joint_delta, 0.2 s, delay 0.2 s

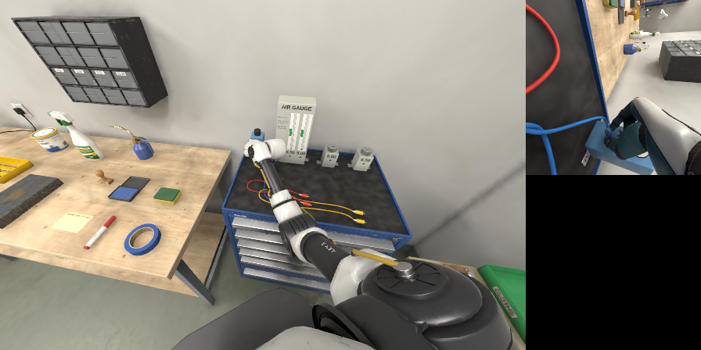R joints 37 9 75 19 -54 -75, 701 -311 51, 61 -45 -65, 60 80 0, 2, tips 15 34 124, 16 57 125, 6 45 62, -10 43 56, -22 42 51. Torso joints 427. Base. Camera 69 -40 574, 64 -32 -70, -44 -90 0

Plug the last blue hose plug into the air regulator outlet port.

R502499497499500500498t500499500i500501500m500500499r500500500l501500501 B500500500
